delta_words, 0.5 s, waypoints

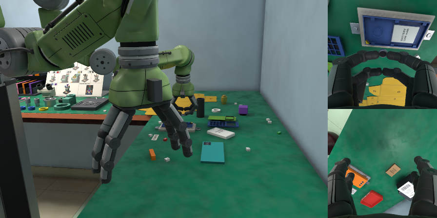R -38 196 411, 0 100 0, 85 0 53, 126, tips 18 -74 147, 18 74 147, -18 74 147, -18 -74 147. L 74 343 1139, 1 98 18, -99 -1 12, 12, tips 18 14 131, 18 -14 131, -18 -8 128, -18 8 128. Base. Camera 398, -1 27 96, 100 3 0

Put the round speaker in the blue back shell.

R away 1i500500500m500500500 L right 8 down 16 near 31 tipnear 1 cw 3 close 12t500496498i500506497m500500500r500500500 B500500500
